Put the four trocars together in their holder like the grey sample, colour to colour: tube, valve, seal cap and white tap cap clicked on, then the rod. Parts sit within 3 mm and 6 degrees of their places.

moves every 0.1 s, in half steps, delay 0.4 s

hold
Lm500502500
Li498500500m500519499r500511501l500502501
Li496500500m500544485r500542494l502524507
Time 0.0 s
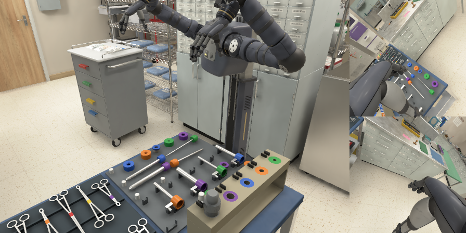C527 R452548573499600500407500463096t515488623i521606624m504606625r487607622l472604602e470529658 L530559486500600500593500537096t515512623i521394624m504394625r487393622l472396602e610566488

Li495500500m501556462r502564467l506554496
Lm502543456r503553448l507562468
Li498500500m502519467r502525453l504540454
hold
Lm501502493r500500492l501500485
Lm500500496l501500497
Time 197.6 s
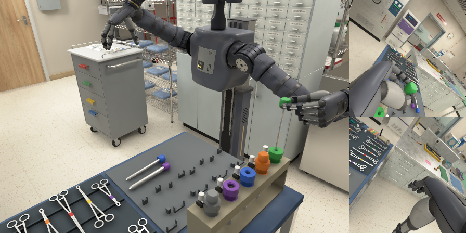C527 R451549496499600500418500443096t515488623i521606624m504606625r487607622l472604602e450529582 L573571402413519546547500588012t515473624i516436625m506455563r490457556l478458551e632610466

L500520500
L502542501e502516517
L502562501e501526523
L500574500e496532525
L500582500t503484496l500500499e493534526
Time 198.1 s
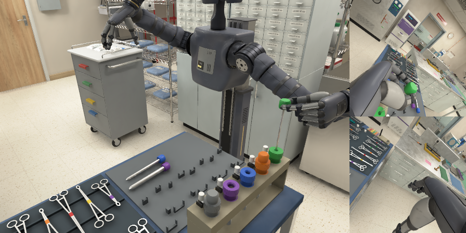C527 R451548496499600500418500443096t515488623i521606624m504606625r487607622l472604602e450529582 L573573402413519546547500588012t515473624i516435625m506455563r490457556l478458551e632611467

L500580500
L500572500
L499560502
L499542502
L500528500
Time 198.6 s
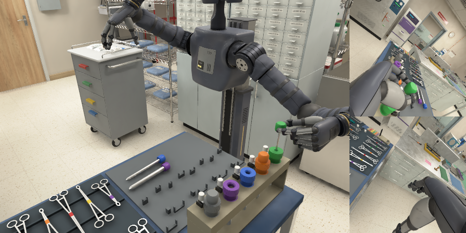C527 R451548496499600500418500443096t515488623i521606624m504606625r487607622l472604602e450529582 L574594402413519546547500588012t516472624i516435625m506455563r490457556l478458551e630619474

L500520500
L499516502
hold
hold
L500500500t501488497i501511497
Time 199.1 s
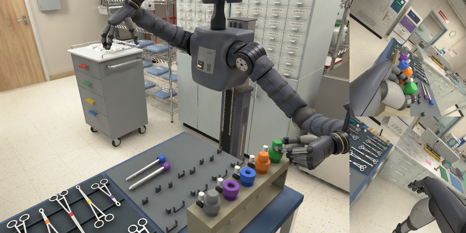C527 R451549496499600500418500443096t515488623i521606624m504606625r487607622l472604602e450529583 L573605402413519546547500588012t516472624i516435625m506455563r490457556l478458551e629624476

L500498500t500496499i500504499
Lt500501500i500499500
L500494500t500502500i500498500
L497466501496504500500t500503500i500497500
L492438503488510498500t501504500i501496500
L478434507475520496500t500504500i500495500m500501505r500500503l501501504
L460448511466528496500i500497500m500502507r500501504l500501503
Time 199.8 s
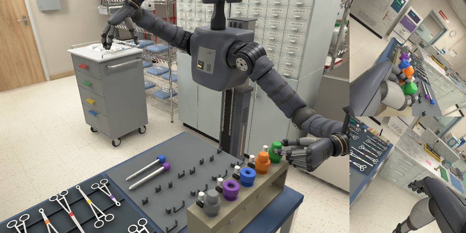C527 R451549496499600500418500443096t515488623i521606624m504606625r487607622l472604602e450529583 L573606402413519546547500588014t516474625i515434626m506455563r490457556l478458551e628624476

L448468514462532496500t499501500m500502508r500502507l501502506
L439486518462534496500i500499500m500500506r500501504l500501503e484472460
L435498521462534496500m500499504r500500504
L432506523460532495500t499500500m500499503r500500502l500500502
L429512524460532495500r500500502
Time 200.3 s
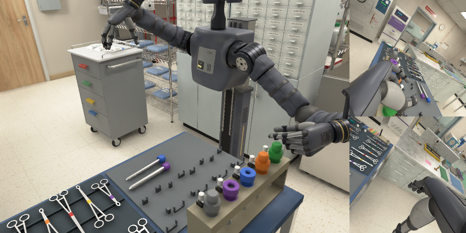C527 R451548496499600500418499443096t515488623i521606624m504606625r487607622l472604602e450529583 L567592404423532555562516577020t516478625i516429626m506457568r490458559l478459553e626616466

L426518525460532495500i499500500r500500502
L424524526462532496500r500500502l501500502
L423528528463532494500
L424530528460532495500r500501501
L424532530460532495500
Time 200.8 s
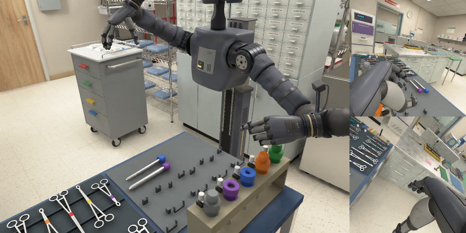C527 R451548496499600500418499443096t515488623i521606624m504606625r487607622l472604602e450529582 L550595411444558560583536543021t515479625i516428626m506457574r490459564l478461558e620610456

L422534529462532496500
L422536529462532496500
L422538529460532495500
L424540530460532495500
L424542530461534498500
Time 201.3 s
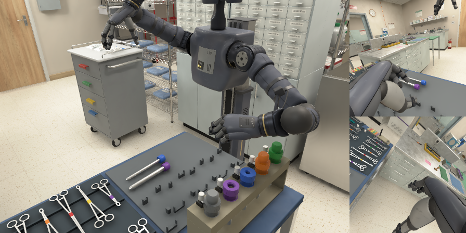C527 R451548496499600500418499443096t515488623i521606624m504606625r487607622l472604602e450529582 L529604418466581548592539500021t515479625i515427626m506457574r490460566l479461559e610606449

L426544529461534498500
L431544529462532496500
L433542529462532496500
L441540526462530496500
L451536520466528496500
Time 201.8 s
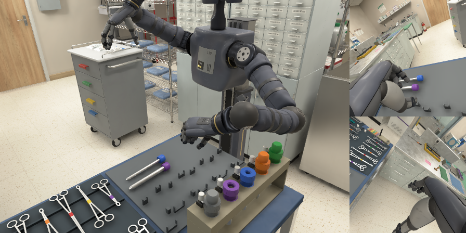C527 R451548496499600500418499443096t515488623i521606624m504606625r487607622l472604602e450529582 L509616425481596523586527457021t515479625i515427626m506457574r490460566l479461559e592607444

L469530513474520498500
L483524507485512499500
L494512503494506499500
hold
L500500500
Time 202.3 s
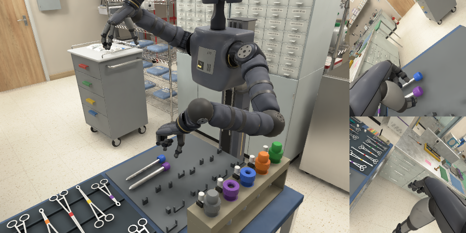C527 R451549496499600500418500443096t515488623i521606624m504606625r487607622l472604602e450529582 L493627430488599493570503429021t515479625i515427626m506457574r490460566l479461559e579609444

hold
L500502500
L498518499
L497536496501500503500
L496542495
L496540495
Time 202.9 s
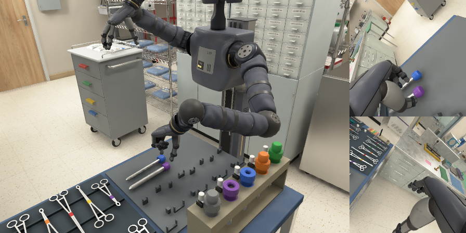C527 R451549496499600500418500443096t515488623i521606624m504606625r487607622l472604602e450529582 L491630431489599489567499426021t515479625i515427626m506457574r490460566l479461559e578610444

L495530497
L496516498t500495500i500505500
L500508500i500506500
L500504500t500495500i500506500
Lt500495500i500506500
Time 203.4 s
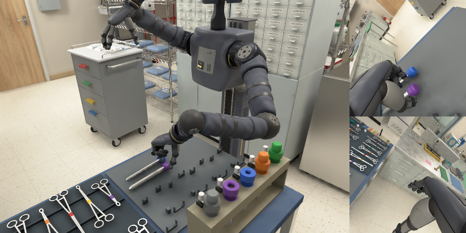C527 R451549496499600500418500443096t515488623i521606624m504606625r487607622l472604602e450529582 L490639430487599489567501426021t515479625i515427626m506457574r490460566l479461559e578613446

Lt500495500i500506500
Lt500495498i501507498
Lt502483495i503518494m500500498r500500498l500500498
Lt503471489i505528488m500500497r500500497
Lt504468487i506530487l501500497
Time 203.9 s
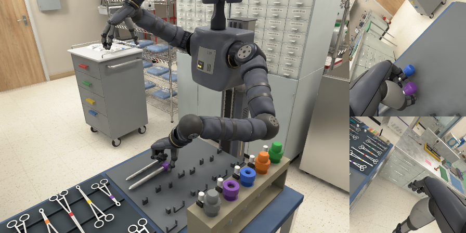C527 R451548496499600500418500443096t515488623i521606624m504606625r487607622l472604602e450529582 L490641430487599489567501426013t515473625i515433626m507457574r490460566l479461559e578613446

Lt503468487i504530486m500500497r500500497
Li502531486m500500497r500500497l501499498
Lt505469487m500500497l500500498
Lm500500497r500500497l500500498
L500494500
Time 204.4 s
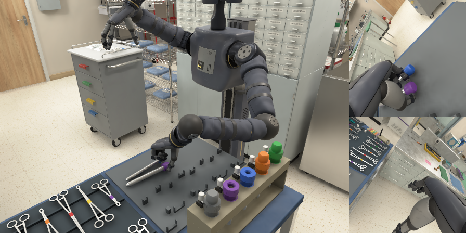C527 R451549496499600500418500443096t515488623i521606624m504606625r487607622l472604602e450529582 L490641430487599489567501426010t514471624i515436625m507457571r490460563l479461557e578613446

L500474500503496499500t506469487m500500497r500500497l500499498
L504450497508492502500
L508430488516484504500m500500497r499499498l500499498
L514420478526476507500
L520422470530472507500t502469487m500499498l500499498
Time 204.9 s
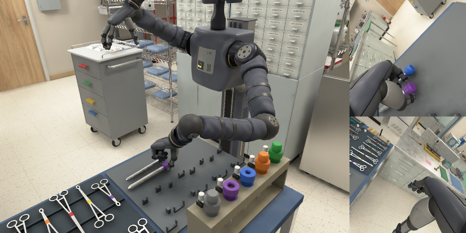C527 R451549496499600500418500443096t515488623i521606624m504606625r487607622l472604602e450529582 L490639430488599490568501427010t514471624i515436625m507456567r491460559l479460554e578613445

L525428465532472508500r500499499
L526432462532472508500
L528436458531470505500
L531440457530470507500t500469487r500498499
L531442457530472507500e523480494
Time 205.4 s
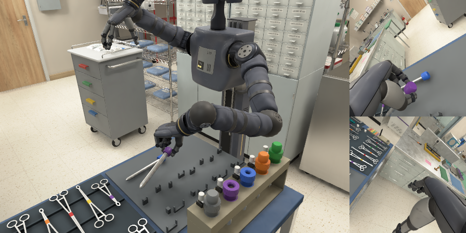C527 R451549496499600500418500443096t515488623i521606624m504606625r487607622l472604602e450529582 L494619424482598510581521446010t518471624i515436625m507456563r490459557l478459551e580608443

L532444456530472507500
L533446454530470507500
L535450455530470507500
L535450455530472507500
L535452455530472507500
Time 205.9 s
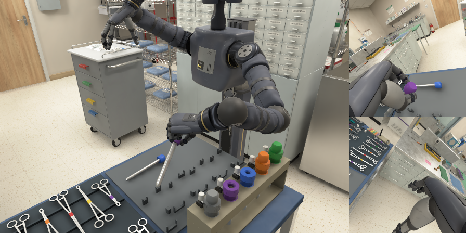C527 R451548496499600500418500443096t515488623i521606624m504606625r487607622l472604602e450529583 L502602413470590533590538479011t517471624i515436625m507455563r490457556l478458551e585602441

L535454455530472507500
L535456455530472507500
L535458455530470507500
L535460455530470507500
L535460458530472507500
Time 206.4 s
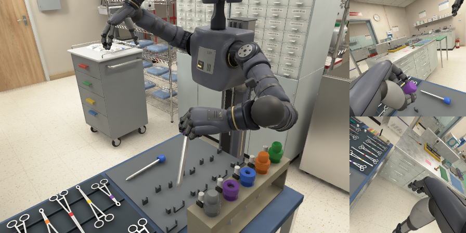C527 R451549496499600500418500443096t515488623i521606624m504606625r487607622l472604602e450529583 L511588401454575547588544517011t516471624i515436625m507455563r490457556l478458551e590599440

L535462458530472507500
L534464457530470507500
L533468458531470505500
L535470459530472507500e531486505
L534472461532472508500
